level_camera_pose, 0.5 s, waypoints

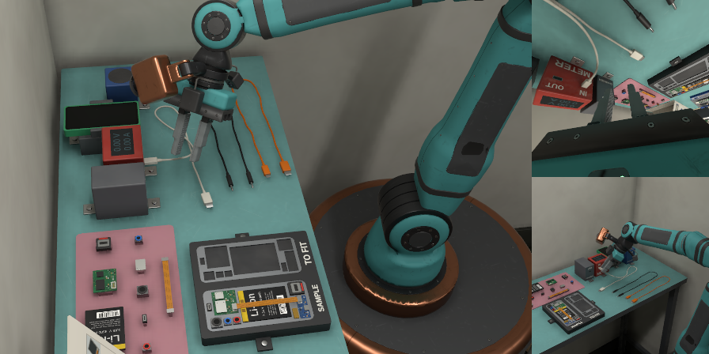R -96 890 953, -24 84 -48, 90 1 -43, 26. Camera 1806, 3 70 71, 100 -5 0
R476723488476584452590501457026

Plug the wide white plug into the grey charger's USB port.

R484731485510584447598500519026
